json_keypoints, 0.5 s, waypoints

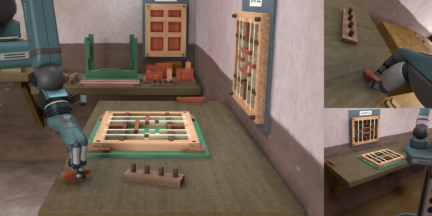R -14 -544 23, 2 0 -100, -18 -98 0, 2, tips 15 35 125, 16 60 126, 7 44 74. Base. Camera -569 -1422 413, 67 71 -22, 73 -69 1
{"arm": {"points": [-16.2, -544.2, 142.8, -12.4, -533.3, 22.8, -16.4, -555.0, 22.8], "thumb": [14.8, 34.7, 124.7], "index": [15.5, 59.9, 125.6], "middle": [6.7, 43.6, 74.2]}, "base": [0.0, 0.0, 0.000]}

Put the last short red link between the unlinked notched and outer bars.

{"arm": {"points": [-16.5, -544.0, 152.7, -12.5, -534.3, 32.7, -16.2, -553.9, 32.7], "thumb": [16.0, 48.6, 120.1], "index": [17.7, 47.0, 120.9], "middle": [6.6, 43.6, 71.2]}, "base": [0.1, 0.0, -0.001]}
